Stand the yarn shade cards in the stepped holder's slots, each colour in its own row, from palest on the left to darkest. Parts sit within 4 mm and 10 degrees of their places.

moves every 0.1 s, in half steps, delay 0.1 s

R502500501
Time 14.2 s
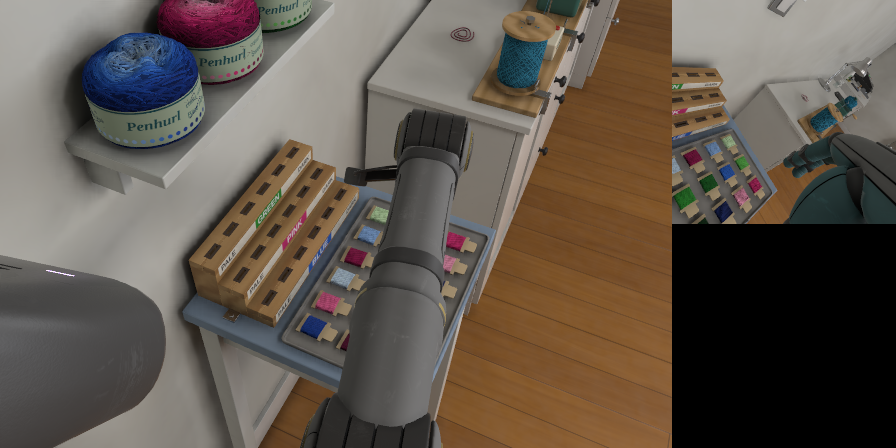C547 R526647393500600500519500598080t513490603i518589604m503590605e507604291

E491501
E468504
E435509
R500500500 E402513
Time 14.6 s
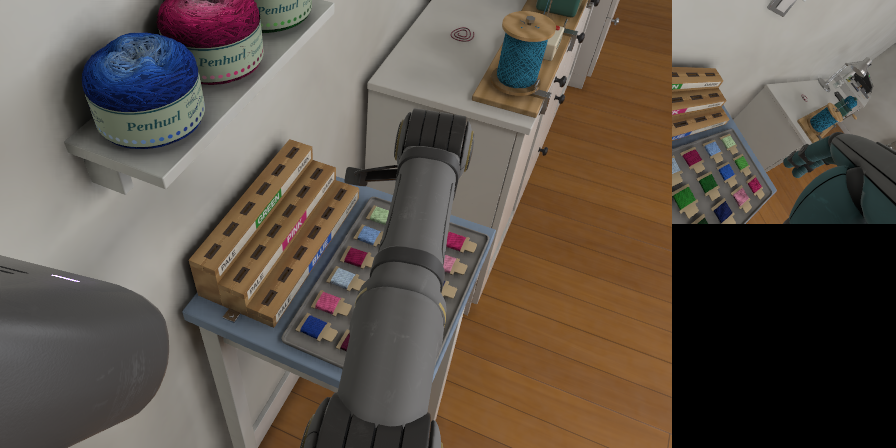C547 R526647393500600500519500598080t513490603i518589604m503590605e507604291

E378517
E366518
E369518
E386516
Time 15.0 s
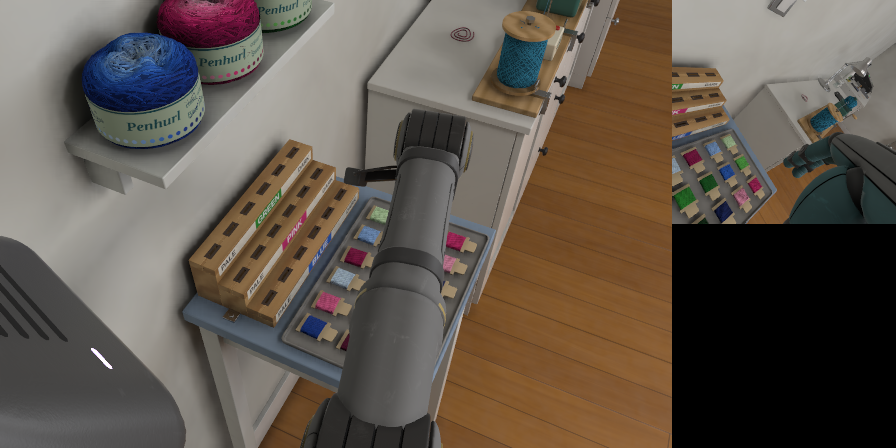C547 R526647393500600500519500598080t513490603i518589604m503590605e507604291

E415512
hold
hold
hold
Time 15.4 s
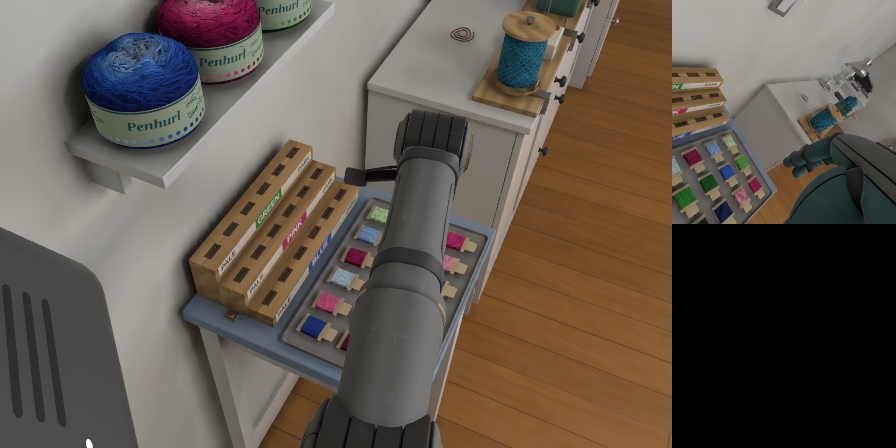C547 R526647393500600500519500598080t513490603i518589604m503590605e507604291

hold
hold
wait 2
B500499501
B500495506
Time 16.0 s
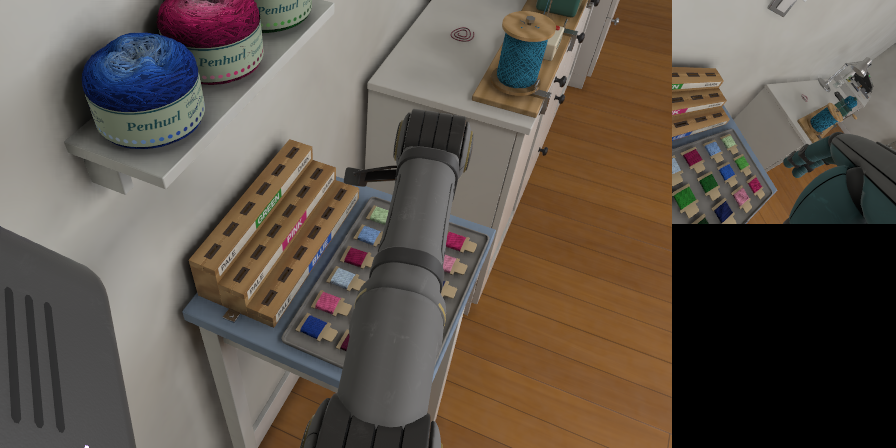C547 R526647393500600500519500598080t513490603i518589604m503590605e507604291

B501488515
B502481525
B503473535
B504466543
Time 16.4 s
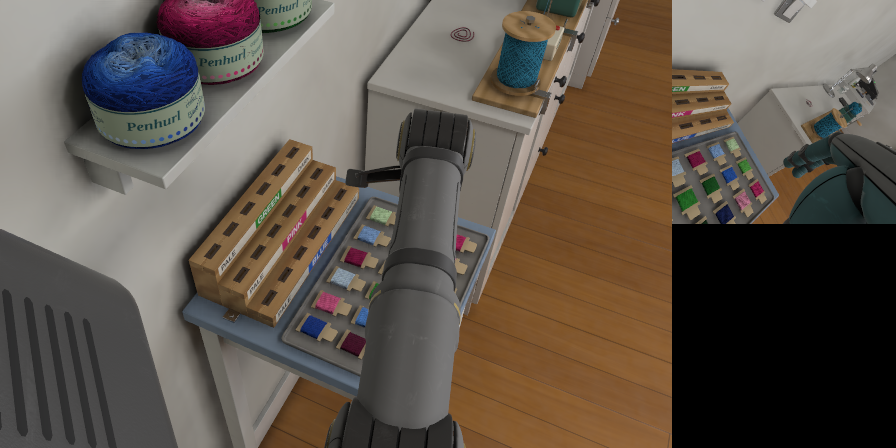C547 R525647394500600500512500599080t513490603i518589604m503590605e514604290

B506460551
B507455558
B507450565
B508446570
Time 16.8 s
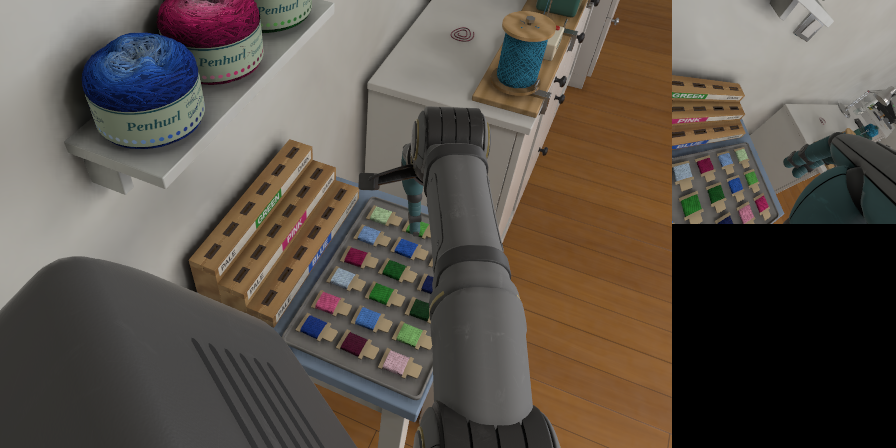C547 R524647396500600500495500600080t513490603i518589604m503590605e531604291

B509443575
B510440578
B510438580
B510438581
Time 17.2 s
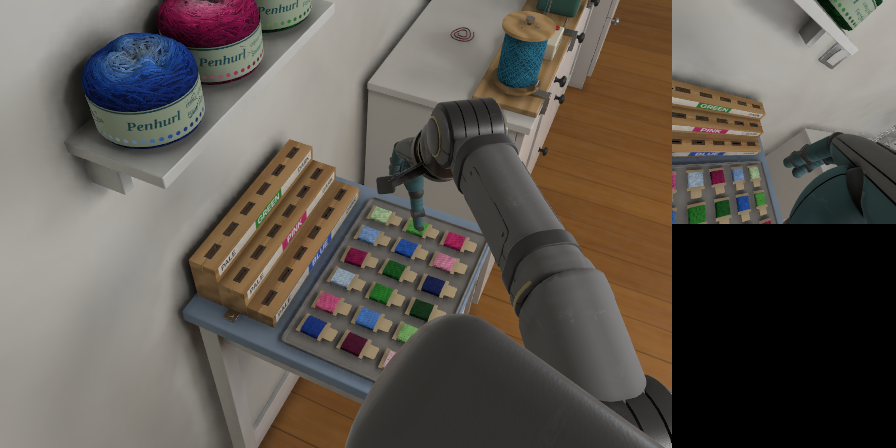C547 R523646397500600500475500597080t513490603i518589604m503590605e548604295

B510438581
B510439579
B509441576
B509444573
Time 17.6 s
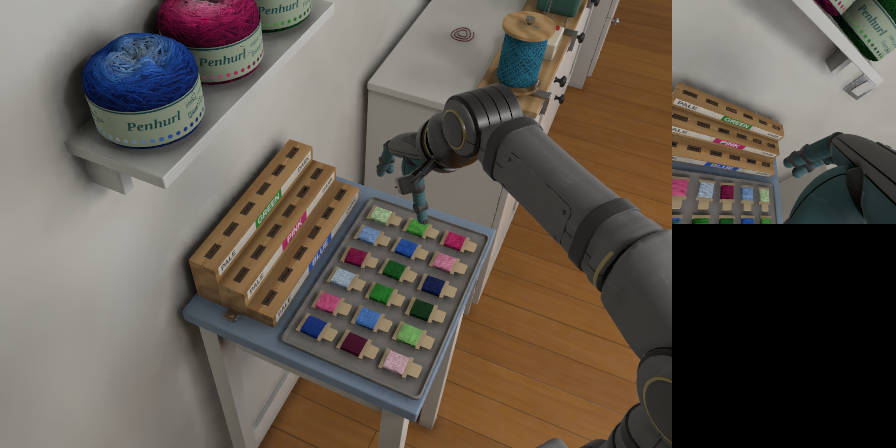C547 R521647399500600500450500587080t513490603i518589604m503590605e575604309

B508448568
B507453562
B506458555
B505463547
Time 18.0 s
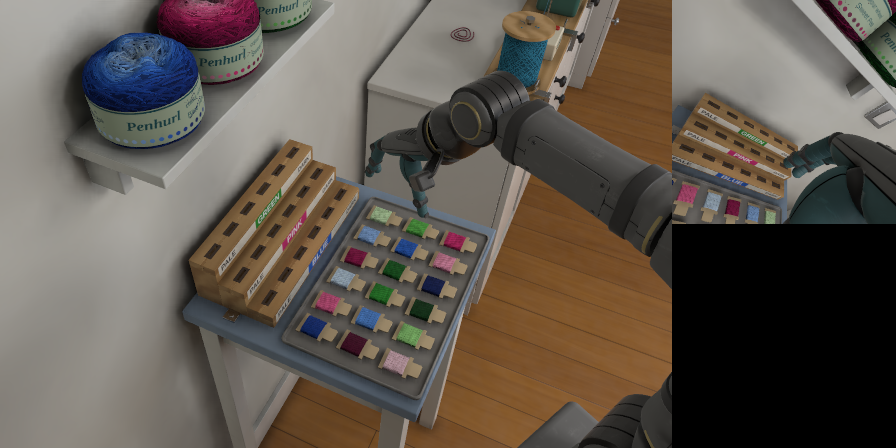C547 R520647400500600500436500577080t513490603i518589604m503590605e586604319

B504470539
B502477530
B501484521
B501492511
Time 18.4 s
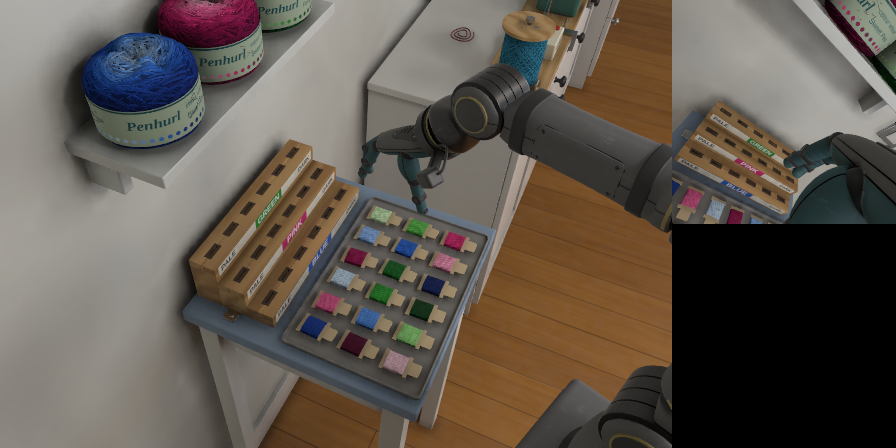C547 R519647400500600500427500569080t513490603i518589604m503590605e595604329

B502495505
B504491506
B509480513
B514469520
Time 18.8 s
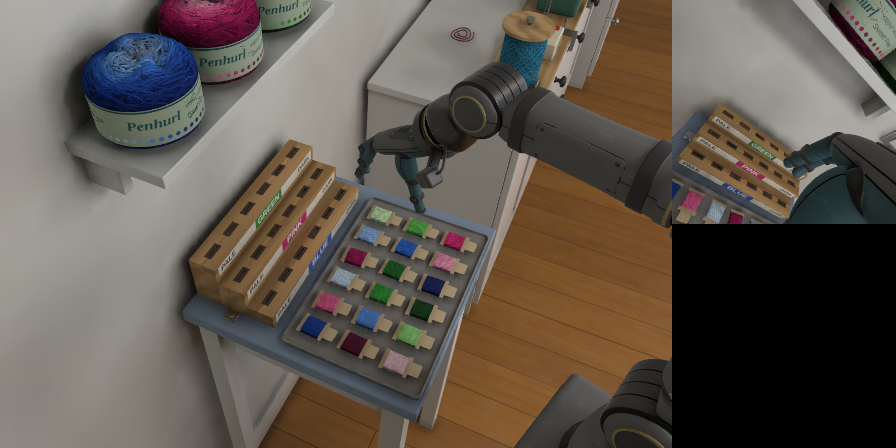C547 R518646401500600500426500567080t513490603i518589604m503590605e596604331

B518460527
B522453532
B525447536
B527443539
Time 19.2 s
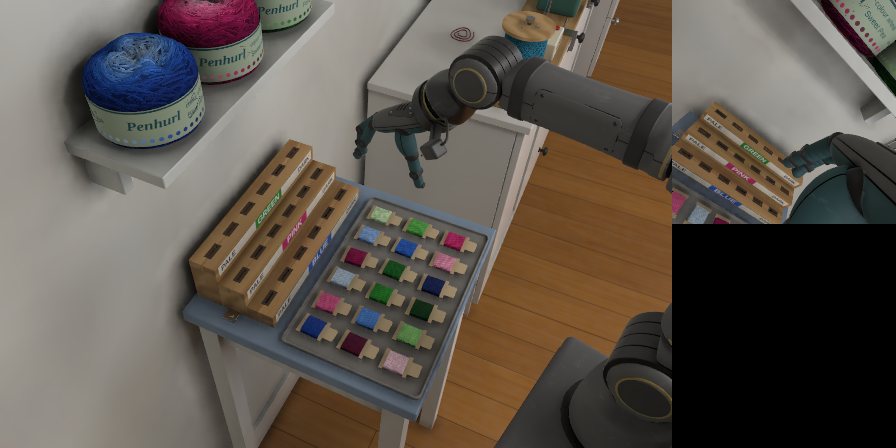C547 R517646415500600500420500560080t513490603i518589604m503590605e602604354

B528440540
B528440540
B527443539
B525447536
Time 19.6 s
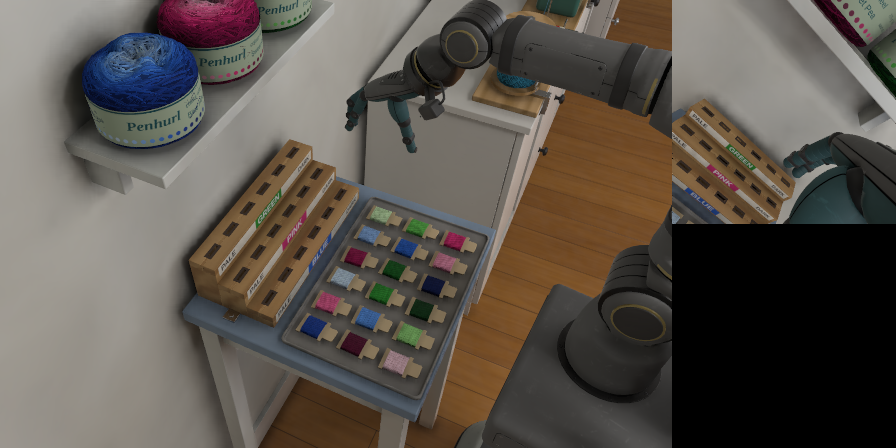C547 R515647430500600500414500551080t513490603i518589604m503590605e605604374

B522452532
B519459528
B515468522
B510479515
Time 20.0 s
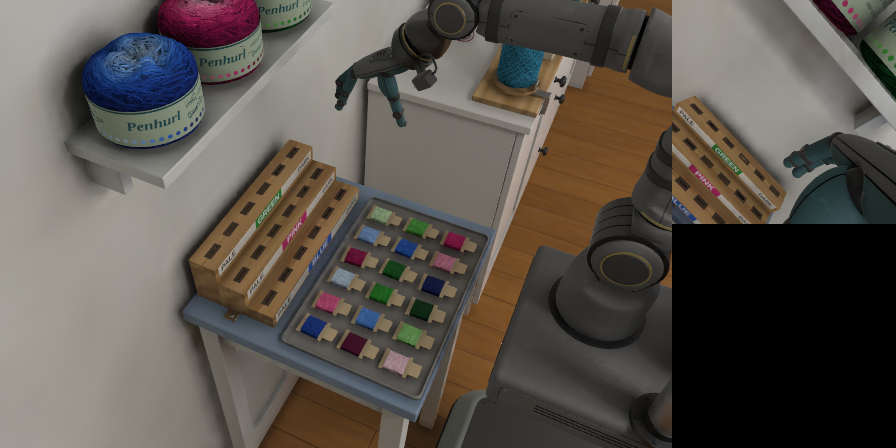C547 R512647443500600500409500542080t513490603i518589604m503590605e607604400

B504489507
hold
hold
hold
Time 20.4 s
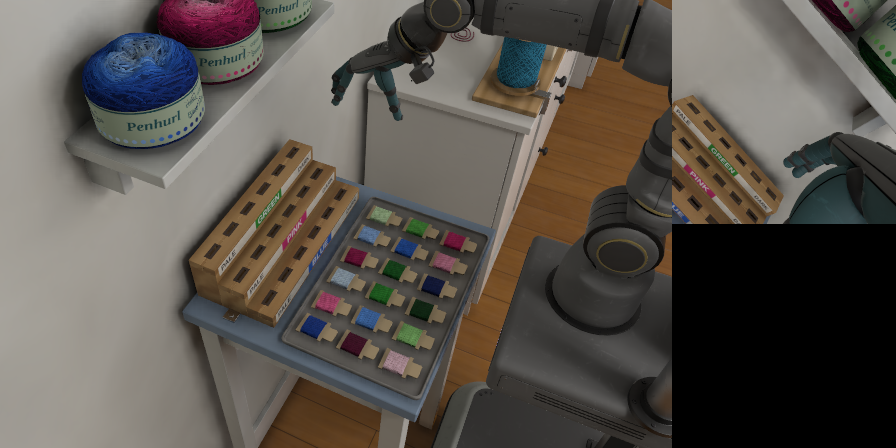C547 R511647444500600500409500541080t513490603i518589604m503590605e607604403

hold
hold
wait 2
E509499
E532497
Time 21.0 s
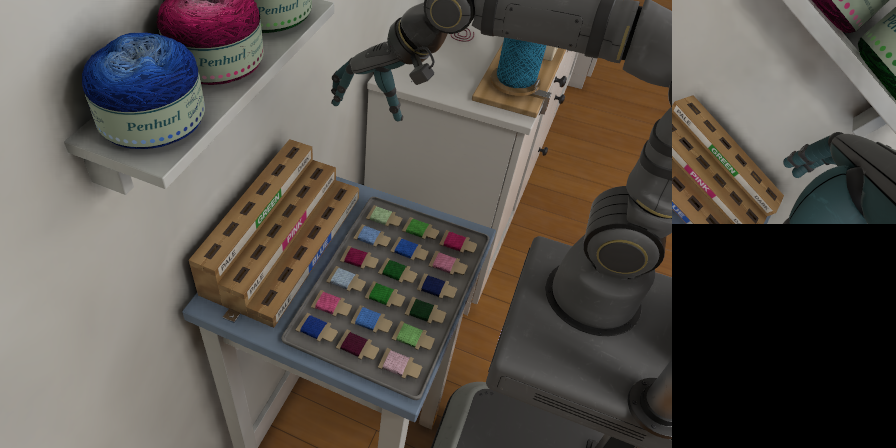C547 R511647444500600500409500541080t513490603i518589604m503590605e607604403

E565494
E598492
E622490
E632489
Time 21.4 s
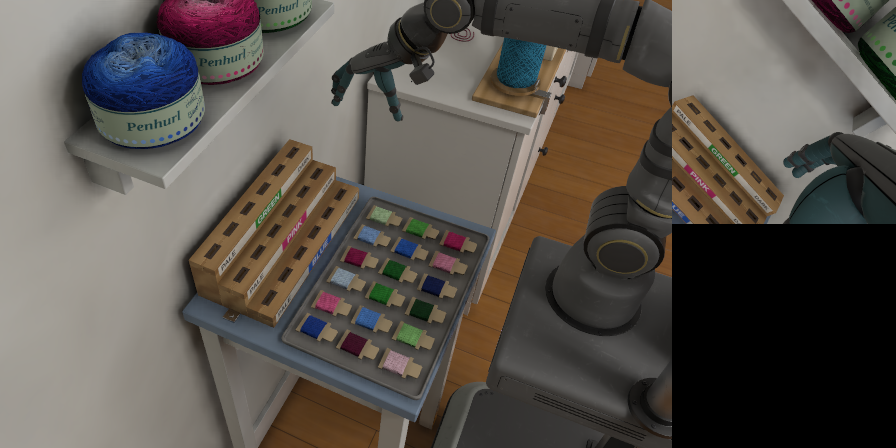C547 R511647444500600500409500541080t513490603i518589604m503590605e607604403

E627489
E607491
E574494
hold
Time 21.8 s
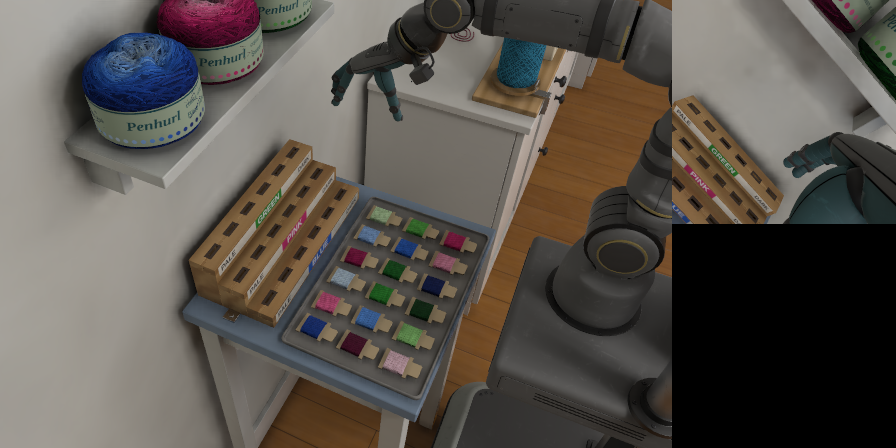C547 R511647444500600500409500541080t513490603i518589604m503590605e607604403

hold
hold
hold
hold
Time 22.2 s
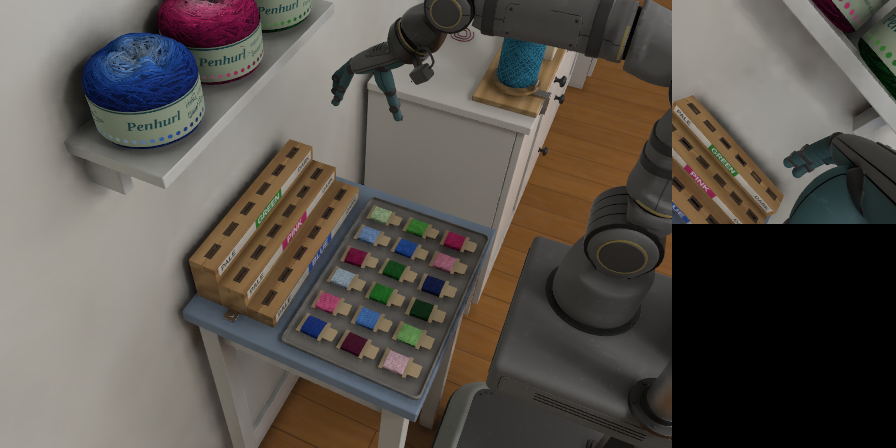C547 R511647444500600500409500541080t513490603i518589604m503590605e607604403

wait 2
R500502504
R502508515506500499500
R503520535516500496500
R509534561527498492500
R514550586540496485500
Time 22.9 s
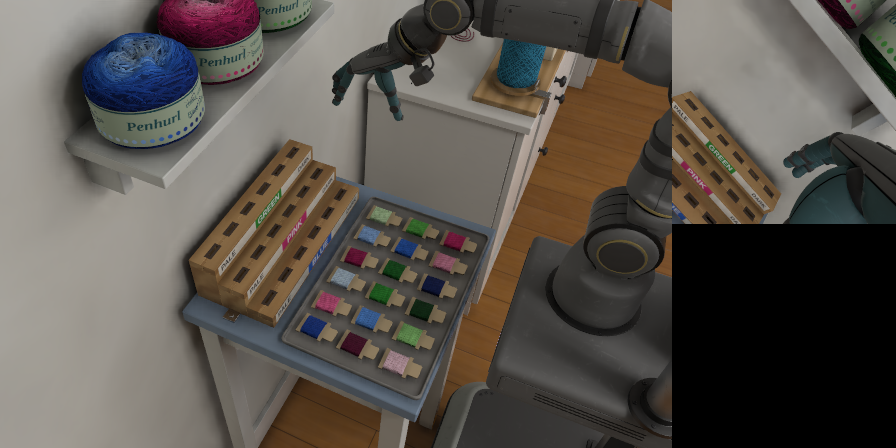C547 R512648446501600503409499541080t513490603i518589604m503590605e607604403

R522562609551490481500
R527572620562482475500
R532580624569470468500
R534586619574458461500
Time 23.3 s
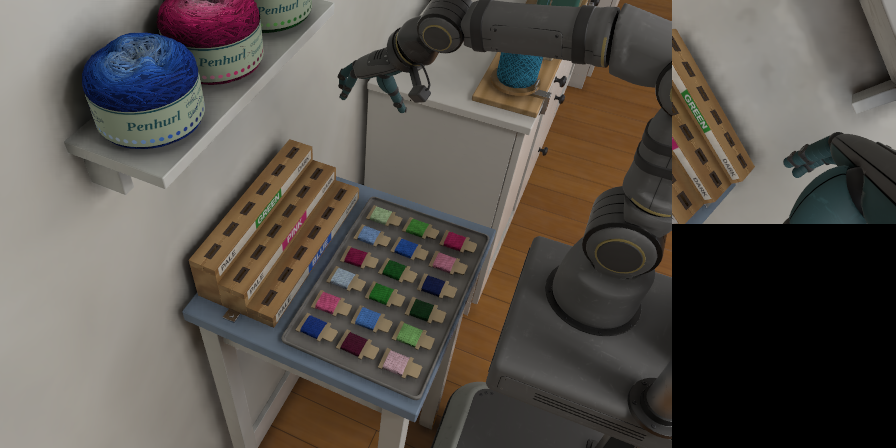C547 R515657463510595529407498536080t513490603i518589604m503590605e604604404

R532594603573442455500
R530602579567428452500
R525600553558416456500
R519576531545412473500
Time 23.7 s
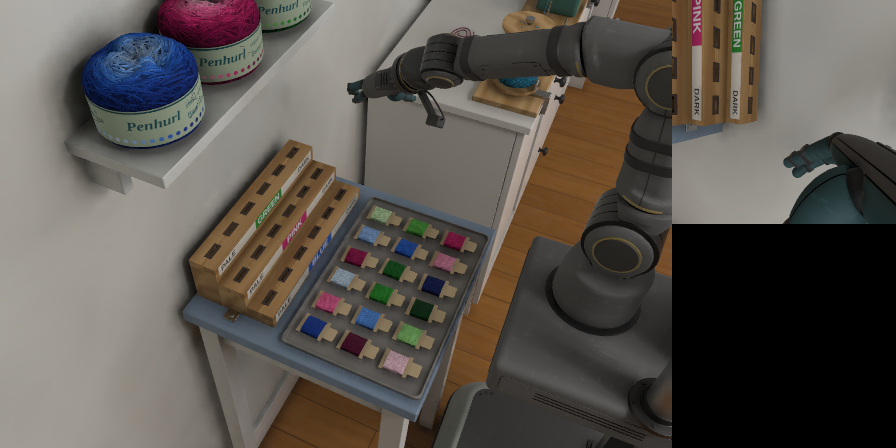C547 R521672483515571569401512509080t513490603i518589604m503590605e599605407

R520546507528414493500
R527528478509416504500
R542528447490418503500
R559538421476422497500
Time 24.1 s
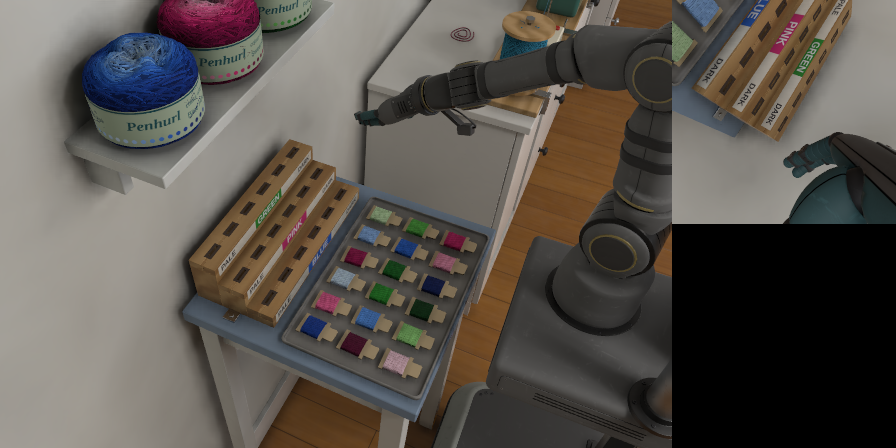C547 R524681485477554581411522460080t513490603i518589604m503590605e600605409

R579548404466428492500
R592548394460436486500e525500500
R597544394456444483500e525500500
R592534399457452480500
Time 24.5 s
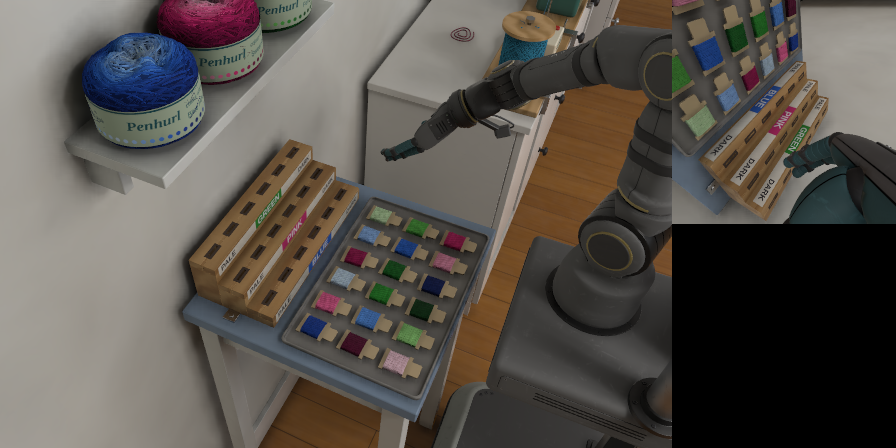C547 R536689469452568555436515425080t513490603i518589604m503590605e604605408

R585526414461462483500
R570518432468472483500
R550510454477480488500
R527504474
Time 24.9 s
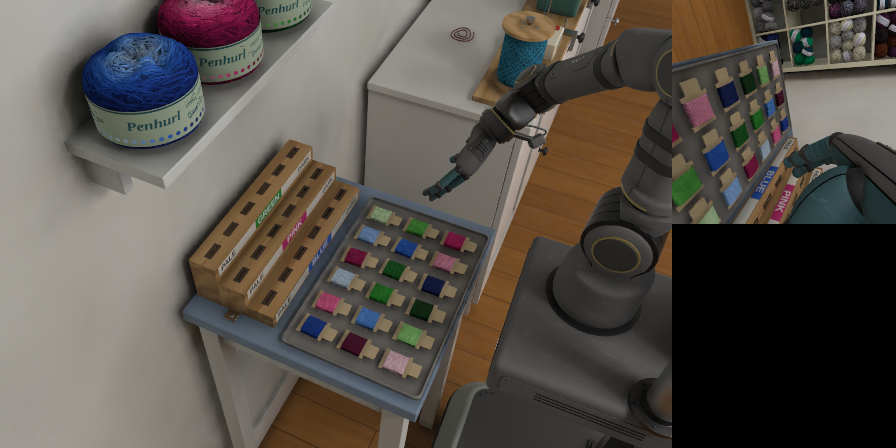C547 R549694453450582529454503411080t513490603i518589604m503590605e606605408

R510500490494494497500
hold
hold
R499500503
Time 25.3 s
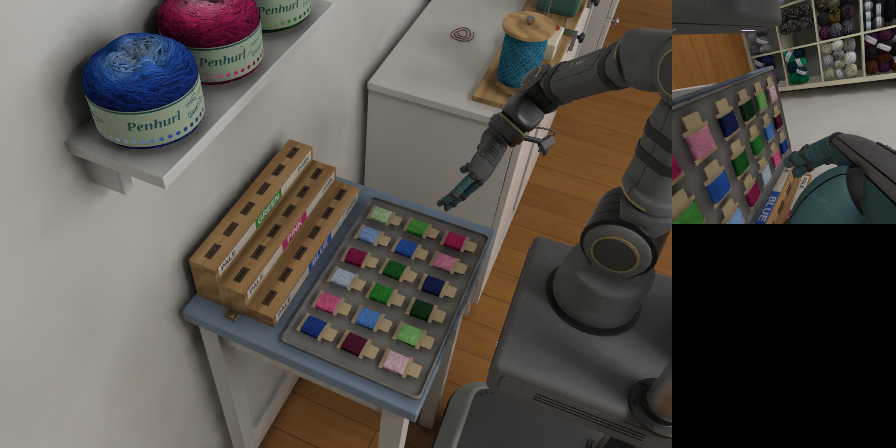C547 R552694451451584523458500409080t513490603i518589604m503590605e606605408

hold
R497502502499500498500t500503501i500497501m500497500
R483510507496500493500t500509501i500491501m500491500
R468520516492500486500t500512501i500489501m500488500
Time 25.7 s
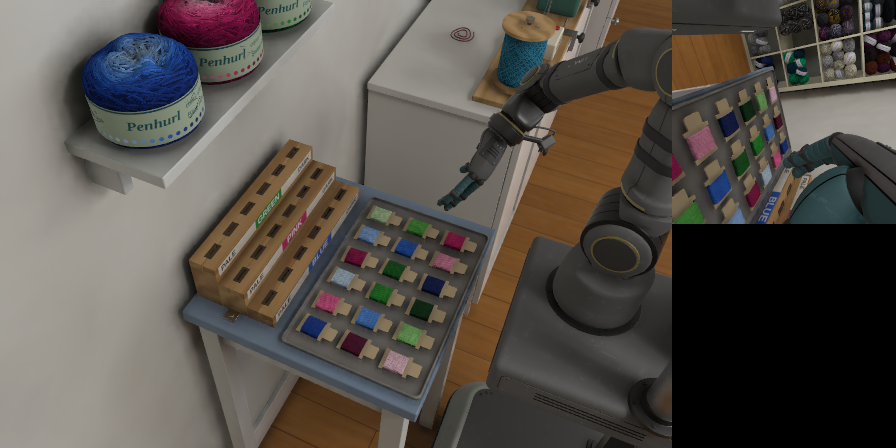C547 R552694451451584523458500409080t513491604i518587605m503588605e606605408

R447532527486500476500t500512500i500488500m500488500
R430542534482500467500t500511500i500489500m500488500
R413552541480500461500i500495500m500492500
R403560544478500457500t500506500i500497500m500497500
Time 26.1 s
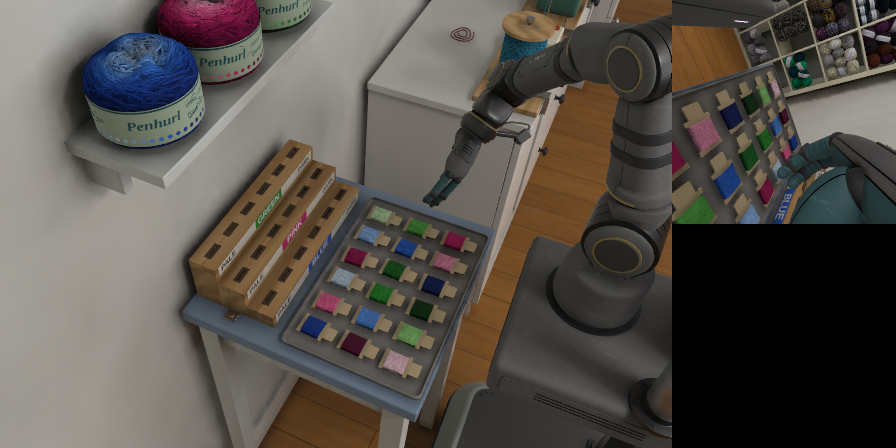C547 R544700455464592516458499409054t513506605i518572606m503573605e594606415

R400568546478500457500t500502500i500499500m500498500
R403572544477500458500t500503500i500496500m500496500
R416570538477500458500t500503500i500498500m500498500
R434564530478500460500t500510499i500494499m500497499
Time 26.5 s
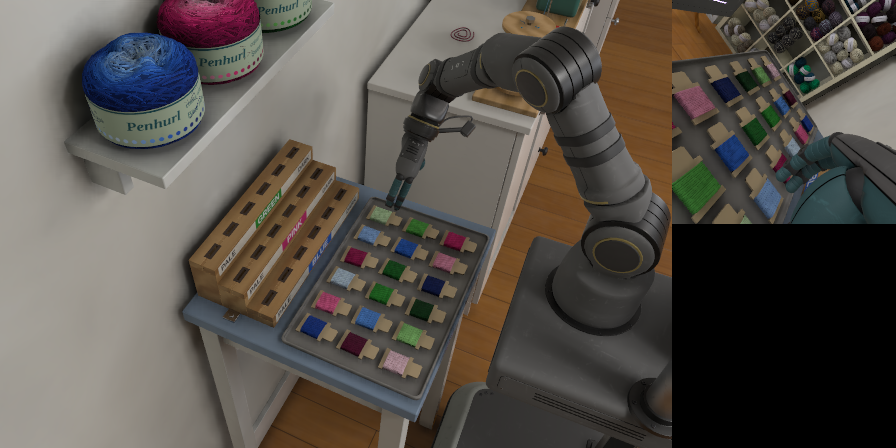C547 R527713463491600501458497409046t513510605i518569606m504568605e566623429

R456554520483500466500t500501500i500499500m500499500
R475542512487500473500t500506500i500495500m500496500
Rt500497500i500501500m500500501
Rt500497500
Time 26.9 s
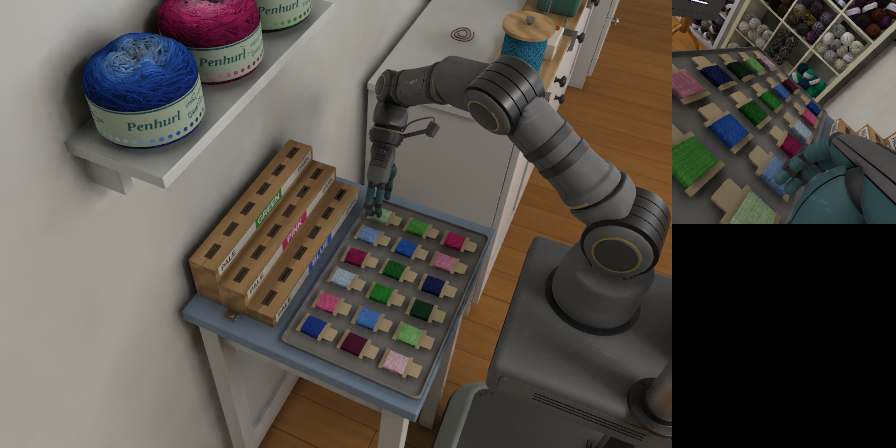C547 R521720465508599492458497409038t513515605i518565605m504566605e559634434

R501502502m500501500
R501500502
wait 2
R500508500
R499522498t500501500m500499500
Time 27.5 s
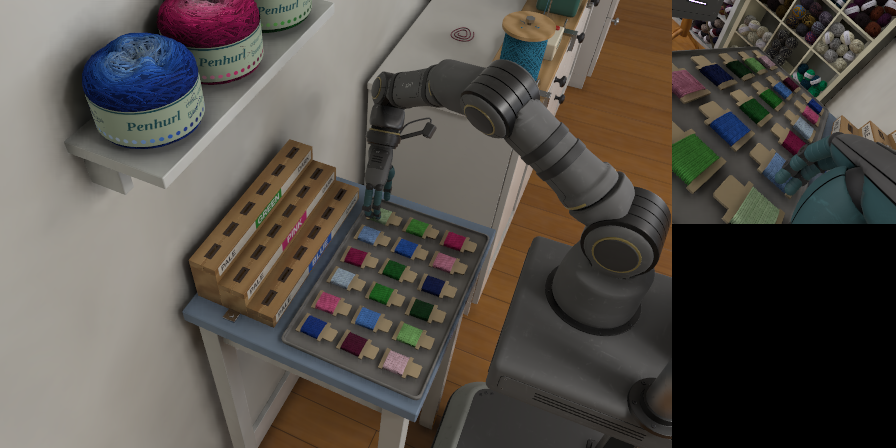C547 R521721465509599492457497410043t513512604i518567605m504567605e558636435

R499532498t500506500i500495500m500495500
R497534499
R500528500i500495500m500495500
R500516500t500504500i500495500m500496500
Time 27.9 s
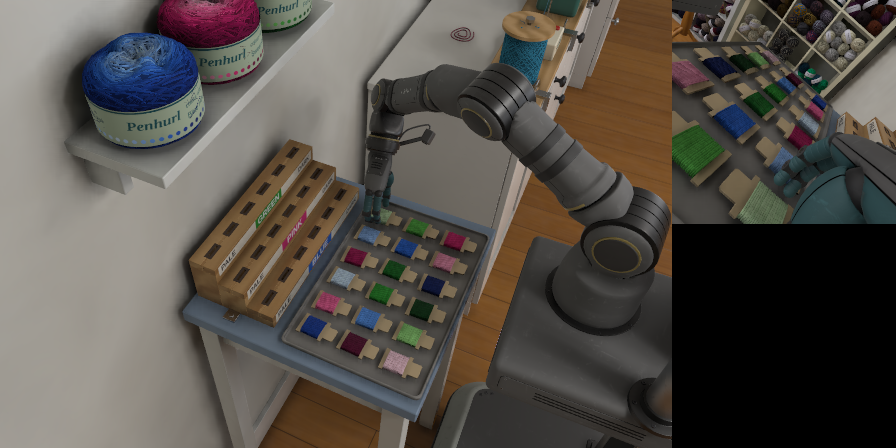C547 R521726465509599492457497410034t513516605i518563605m504563605e556639436

Ri500498500m500499500
Rt501509498i500495499m500497499
R500500500500500504500t501516496i500492498m500496498
R499490498503500510500t501516496i500492498m500495498
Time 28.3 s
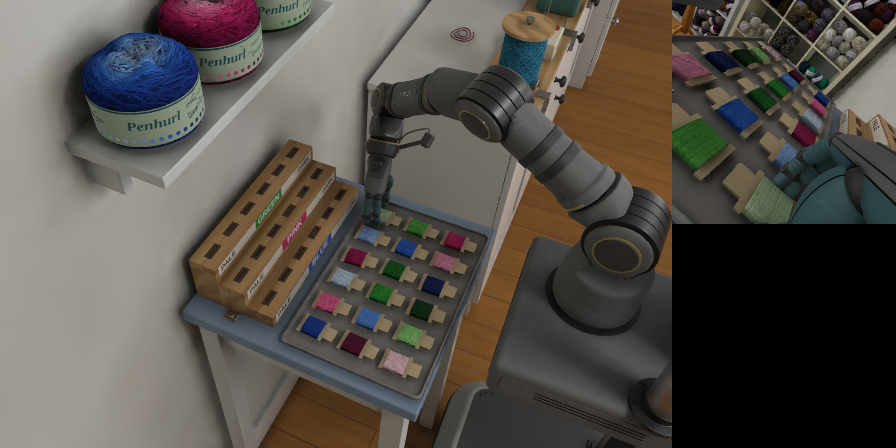C547 R521727465509599492457497410031t513518604i518561605m504561605e556639436

R494474490508500518500t501516496i500491498m500494498
R487454480514502529500m500494499
R471440468519502538500i499490498
R455432456521502541500
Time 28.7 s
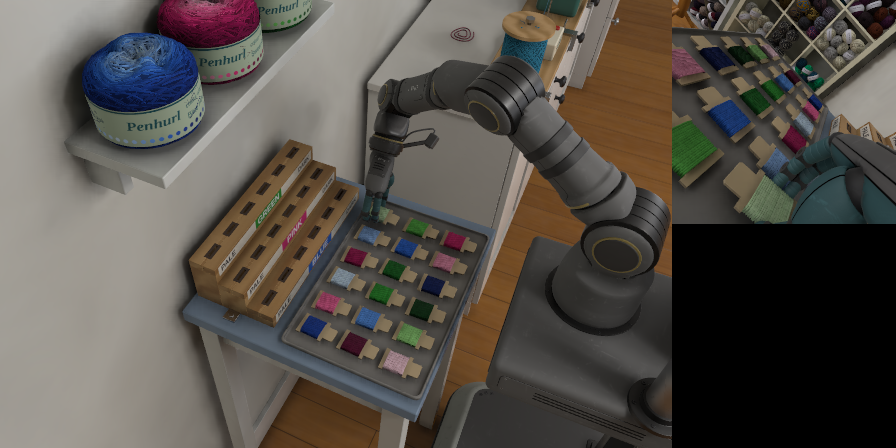C547 R519722463497600497457497410029t513519604i518561605m504561605e558634434

R439430444519502542500
R425428434519502542500
R417430429519502542500
R411434426522502543500
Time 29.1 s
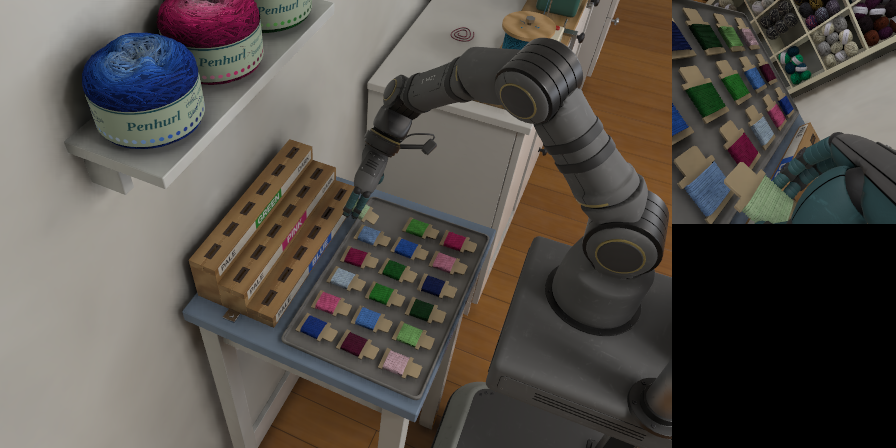C547 R508711454473596509457497410029t513519604i517561605m503561605e566621425

R411440426522502543500
R408444425522502543500
R407448428522500543500
R406452429522500543500
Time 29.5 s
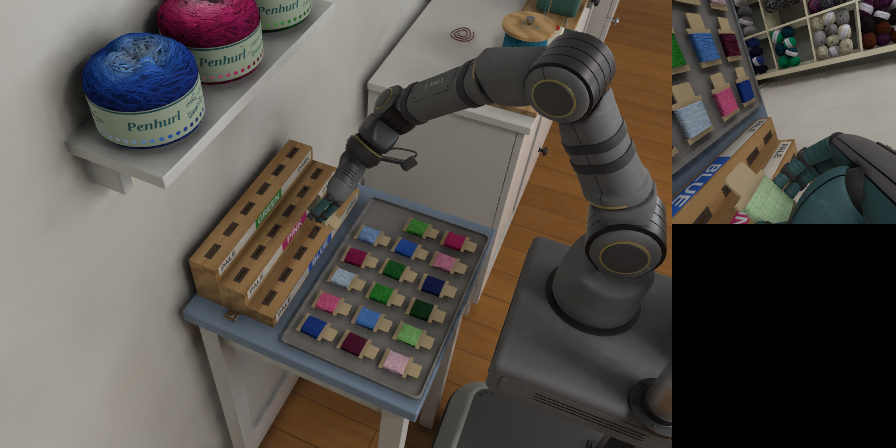C547 R492700442451585521457497410029t513519604i517561605m503561605e572615417

R404458430522500543500
R402462431521500541500
R400468434521498541500
R395474439520498544500
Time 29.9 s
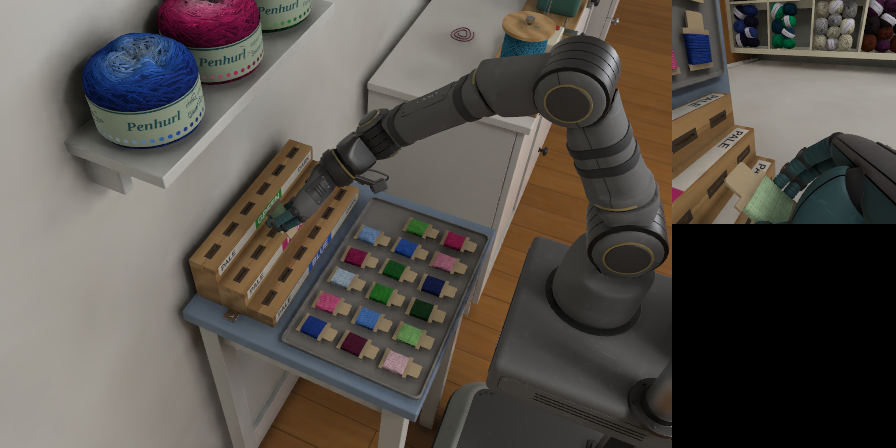C547 R473692429430565531458498409029t513519604i517561605m503561605e572614412

R397486450520498544500
R401496461520498544500
R414508477520498544500
R431518490521498546500e436552487
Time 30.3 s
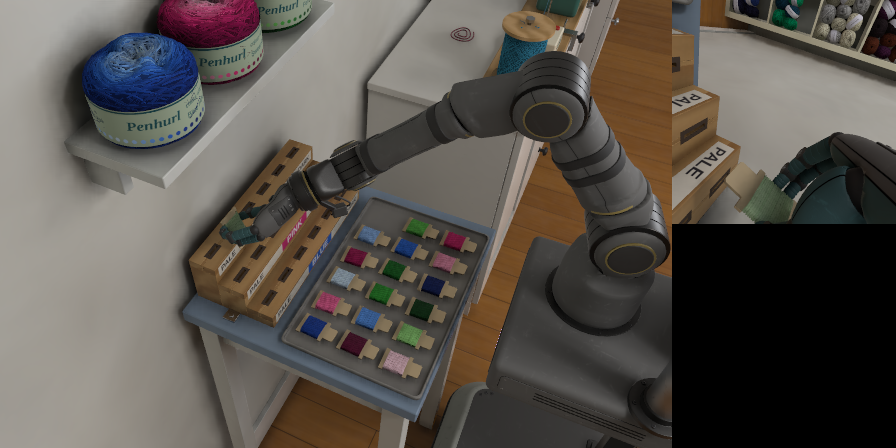C547 R458690422418545536459498409029t513519604i517561605m503561605e566617411

R453524501521500541500
R472522507517500534500
R485514506511502524500
R494508506
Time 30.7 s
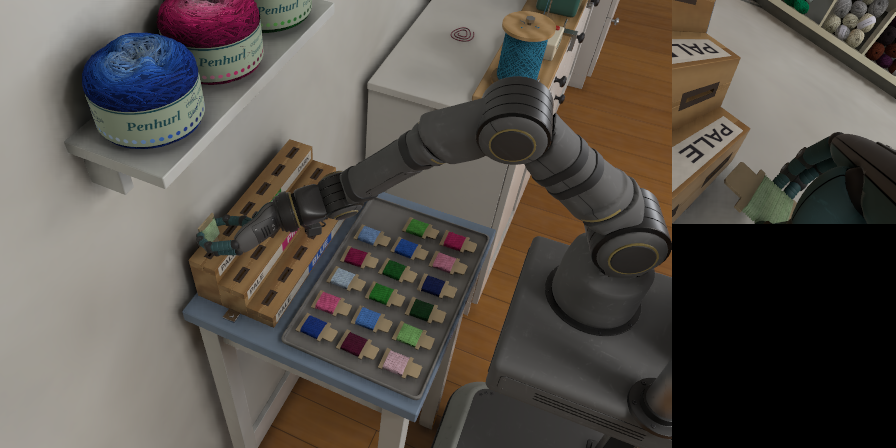C547 R449693422411522539460499408029t513519604i517561605m503561605e556625409

R499504503503500505500
R501500502
hold
Rt500515497
